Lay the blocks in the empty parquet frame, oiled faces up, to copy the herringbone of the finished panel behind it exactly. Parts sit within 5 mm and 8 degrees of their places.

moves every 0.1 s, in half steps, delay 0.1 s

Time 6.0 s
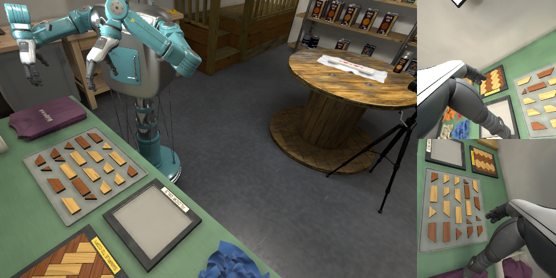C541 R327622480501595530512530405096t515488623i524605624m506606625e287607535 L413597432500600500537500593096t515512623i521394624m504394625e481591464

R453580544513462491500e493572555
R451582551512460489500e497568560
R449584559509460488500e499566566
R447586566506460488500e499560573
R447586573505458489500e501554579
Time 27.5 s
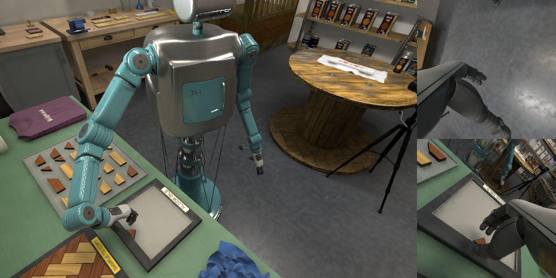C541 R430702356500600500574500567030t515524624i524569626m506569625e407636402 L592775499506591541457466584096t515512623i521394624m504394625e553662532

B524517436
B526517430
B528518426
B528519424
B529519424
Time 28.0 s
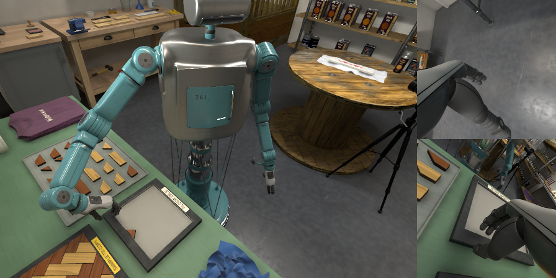C541 R412702366500600500589500546030t515524624i524569626m506569625e401636416 L605775463517591538480466592096t515512623i521394624m504394625e575662505

B528518424
B527518427
B526517432
B523515438
B520513445
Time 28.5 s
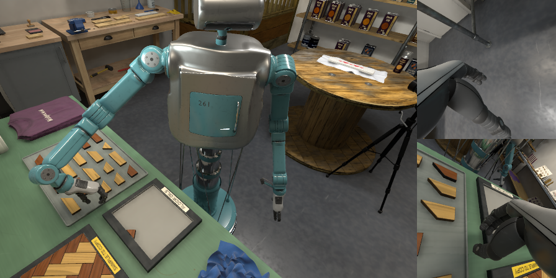C541 R396702381500600500598500519030t515524624i524569626m506569625e399636433 L608775421526591532506465594096t515512623i521394624m504394625e591662470

B517512454
B513510464
B509507475
R501500502 B505503486
hold
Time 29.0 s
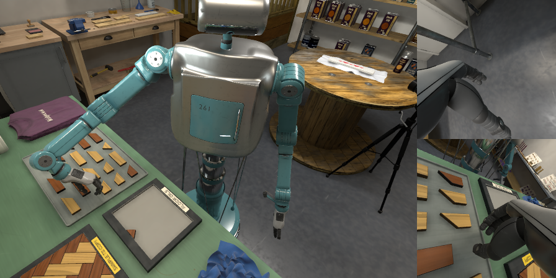C541 R389702391500600500600500505030t515524624i524569626m506569625e400636443 L605775400531591528520465592096t515512623i521394624m504394625e596662448

hold
hold
hold
hold
hold
R498498514500510500500t500495500i500505500m500505500
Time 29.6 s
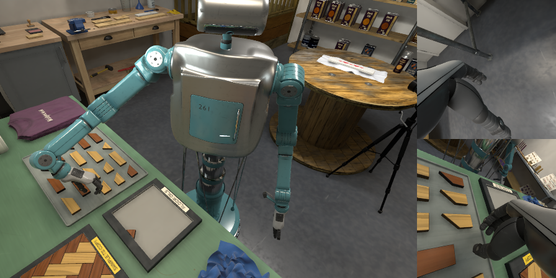C541 R389702392500600500600500505030t515524624i524569626m506569625e400636443 L605775400531591527520466592096t515512623i521394624m504394625e596662447

R496498528500524500500t500494500i500506500m500506500
R492498550499542498500
R490498567499558498500
R486498579500568500500
R487498584500574500500
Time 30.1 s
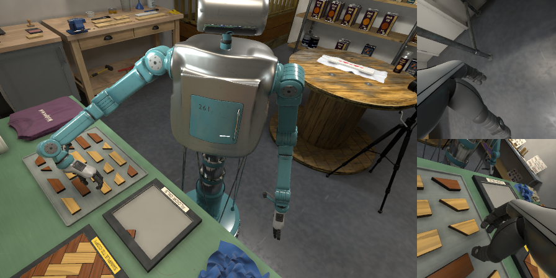C541 R387702401500600500597500476041t515519624i524575626m506575625e398638461 L605775400531591527520466592096t515512623i521394624m504394625e596662447

R487500587499576498500
R486500589499576498500e551498627
R486502589500576500500
R485502591500576500500
R483500589500576500500
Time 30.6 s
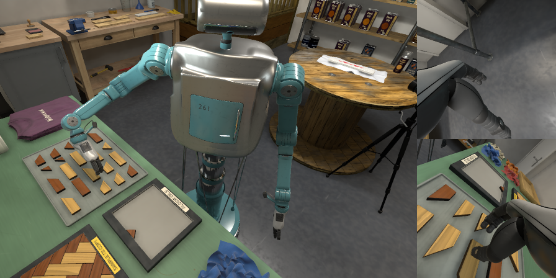C541 R384701424500600500559500420041t515519624i524575626m506575625e408636496 L605775400531591527520466592096t515512623i521394624m504394625e596662447

R485500588502576499500
R488502588502576499500
R488502588500576500500
R485502588501576502500
R486502585501574502500
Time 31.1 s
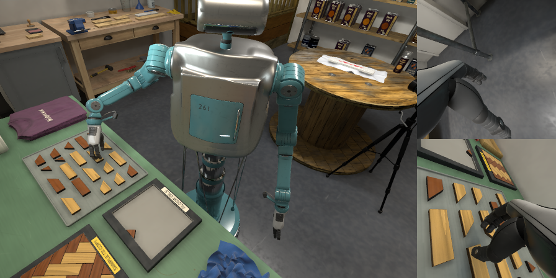C541 R380701447500600500493500400041t515519624i524575626m506575625e431636516 L605775400531591527520466592096t515512623i521394624m504394625e596662447

R488510581500570500500
R489518573500564500500
R491528556500548500500
R494532536500532500500
R499524518502516499500
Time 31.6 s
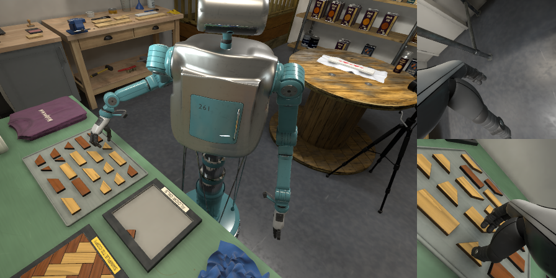C541 R376705467500600499438500422041t515519624i524575626m506575625e450637520 L605775400531591527520466592096t515512623i521394624m504394625e596662447

hold
hold
hold
R499516498
R499530498500500503500
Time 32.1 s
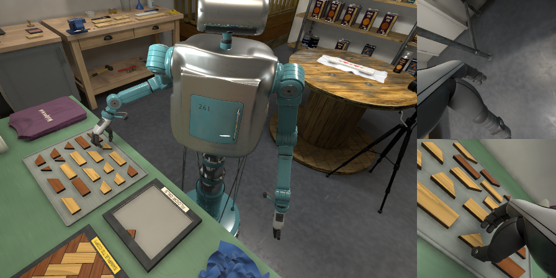C541 R376708470500600500432500426041t515519624i524575626m506575625e452639519 L605775400531591527520466592096t515512623i521394624m504394625e596662447

R500530500e502518486
R500522500500500500500
hold
hold
hold
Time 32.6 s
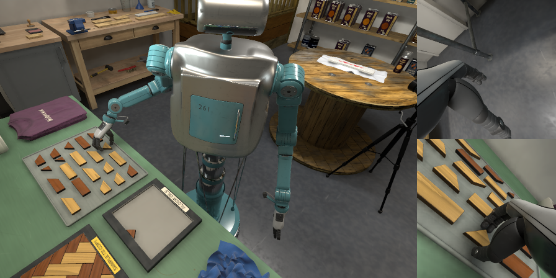C541 R376714469500600500432500426041t515519624i524575626m506575625e452642517 L605775400531591527520466592096t515512623i521394624m504394625e596662447

Rt500504500i500496500m500498500
Rt500507500i500494500m500496500
Ri500494500m500496500
Rt500505500i500494500m500496500
Rt500504500i500494500m500496500
Rt500504500i500494500m500496500
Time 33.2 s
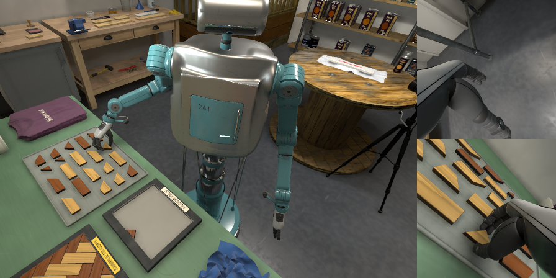C541 R376714469500600500432500426029t515525624i524568626m506571625e452642517 L605775400531591527520466592096t515512623i521394624m504394625e596662447

Rt500499500i500499500m500496501
Rt500504499i500497499m500499500
R500498500t500507498i499497499
R500486500t500506499m500501499
R502468499m500500499
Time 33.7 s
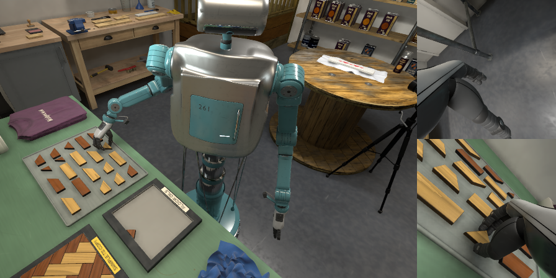C541 R376713469500600500432500426025t515527624i524565626m506569626e452642517 L605775400531591527520466592096t515512623i521394624m504394625e596662447

R511458485500498500500t501504499m500499499
R522456466500494500500
R537460438500490500500
R553470417500486500500
R563484399500482500500
